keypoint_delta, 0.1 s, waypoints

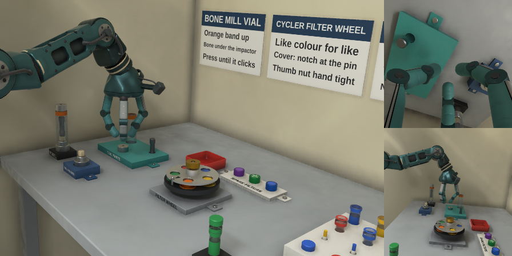R -150 299 952, -1 100 -1, -79 -1 -62, 26, tips 0 -21 152, 19 11 152, -19 11 152. Camera 1230, 1 28 96, 100 -5 0

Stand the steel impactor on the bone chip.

R535500525502500502501501504t500500500i500500500m500500500
